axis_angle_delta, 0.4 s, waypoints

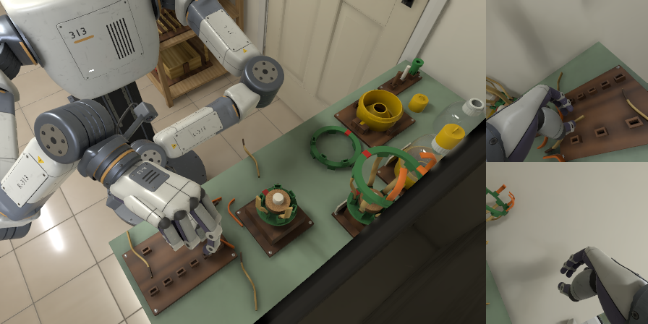R 674 -86 355, 57 -1 -82, 72 49 49, 16, tips 15 31 125, 24 62 125, 7 63 125, -10 41 66, -21 39 60. L 533 -65 51, 3 1 -100, -99 -15 -3, 17, tips 15 -31 124, 24 -63 125, 7 -63 125, -10 -40 66, -22 -39 59. Base. Camera 836 -132 812, -43 32 -85, 60 80 0

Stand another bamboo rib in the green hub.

right position: 0.0 0.0 0.0; rotation: -0.41 -0.91 0.06 0.2; gripper: 1.7; thumb: 0.0 0.0 0.0; index: 0.0 0.0 0.0; middle: 0.0 0.0 0.0; ring: 0.0 0.0 0.0; little: 0.0 0.0 0.0
left position: 0.0 0.1 -3.7; rotation: -0.38 -0.12 0.92 0.6; gripper: 1.8; thumb: 0.0 0.0 0.0; middle: 0.0 0.0 0.0; ring: 0.0 0.0 0.0; little: 0.0 0.0 0.0
